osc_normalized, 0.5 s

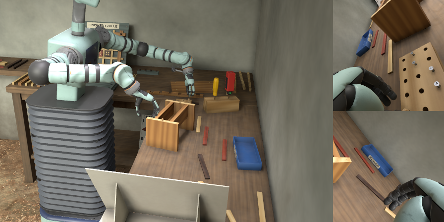R 465 -406 250, 1 1 -100, 99 17 1, 44, tips 13 11 104, 17 67 106, 4 68 105. L 577 271 82, 1 -1 -100, -50 87 -2, 18, tips 13 -24 105, 18 -54 105, 3 -55 105. Base. Camera 745 -1772 893, -13 90 -41, 99 15 2

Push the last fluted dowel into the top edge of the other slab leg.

[0.000, 0.000, 0.000, 0.000, 0.000, 0.000, -0.10, 0.000, 0.000, 0.000, 0.000, 0.000, 0.000, 0.000, 0.000, 0.000, -0.011, 0.005, -0.162, 0.000, 0.000, 0.000, 0.55, 0.000, 0.000, 0.000, 0.000, 0.000, 0.000, 0.000, 0.000, 0.000, 0.000, 0.000, 0.000]
